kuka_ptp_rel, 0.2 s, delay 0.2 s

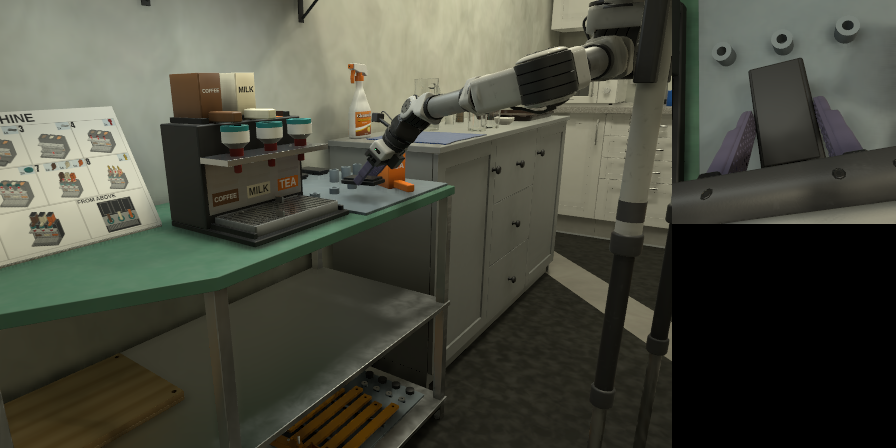R joints -101 84 104 116 -50 -47 135, 698 320 864, 64 16 -75, 25 -97 0, 57. Torso joints 668. Base. Camera -243 1201 1103, 74 -61 -27, -64 -77 -3

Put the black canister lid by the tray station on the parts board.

PTP_REL {A1 0.19, A2 -0.99, A3 0.94, A4 -0.77, A5 1.34, A6 0.56, A7 -0.19}
GRIP(39.6)
